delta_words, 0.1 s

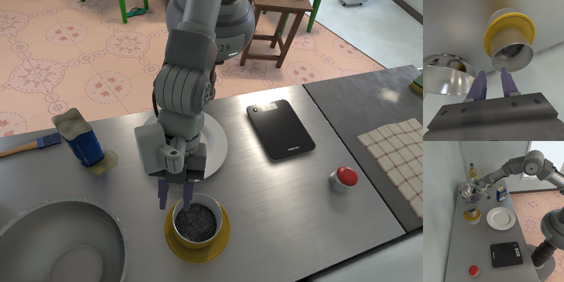R -11 478 167, -1 88 -47, 100 0 -3, 34. Camera 664, 10 83 54, 99 -12 0

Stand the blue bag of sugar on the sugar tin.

R left 36 away 27 ccw 6 open 15
